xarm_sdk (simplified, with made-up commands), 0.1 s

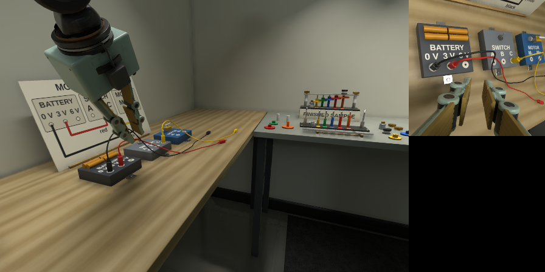R 909 -252 141, 19 -55 -81, -29 -82 49, 22. Camera 534 167 283, 36 -89 -29, -93 -37 -2
arm.set_servo_cartesian([908.8, -252.2, 141.4, 148.9, -18.6, -8.4])
arm.set_gripper_position(106)

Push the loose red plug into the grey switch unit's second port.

arm.set_servo_cartesian([897.1, -286.7, 148.4, 145.8, -9.9, -3.7])
